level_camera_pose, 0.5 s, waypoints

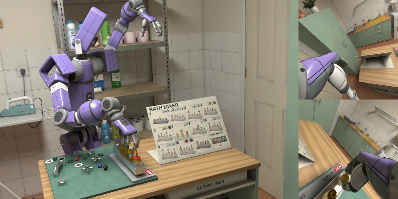R -123 569 1400, 0 100 0, 70 0 -71, 33, tips 15 22 124, 23 70 125, 6 70 125, -10 42 58. L 2 88 2011, 0 100 0, -84 0 55, 96, tips 15 12 123, 21 -106 124, 4 -106 125, -13 -107 122. Base. Camera 704, -2 24 97, 100 7 0
R469642600500600500570500429033t500500500i500500500m500500500r500500500 L501522753500600500416500555096t500500500i500500500m500500500r500500500 B500500500

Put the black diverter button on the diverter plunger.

R449645605500600500591500458032t500501500m501500500r500499507 L500522753500600500416500554096
